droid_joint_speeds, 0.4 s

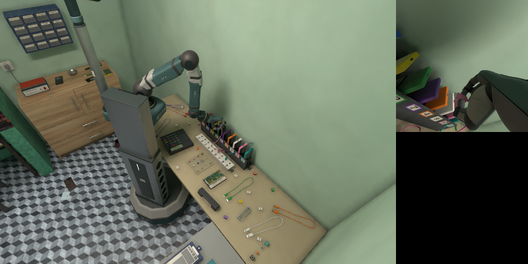R joints 70 49 134 -65 -27, 228 -463 228, -9 -52 -85, 63 -69 36, 0, tips 18 37 105, 19 57 106, 7 45 63. Torso joints 806. Base. Camera -754 -691 1249, 64 26 -73, 39 -92 1

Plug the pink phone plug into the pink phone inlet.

[0.24, -0.05, -0.47, 0.48, -0.97, 1.00, 0.000, 0.000, 0.000, 0.000, 0.000, 0.000, 0.000, 0.000, 0.000, 0.000, 0.000, 0.000, 0.000]
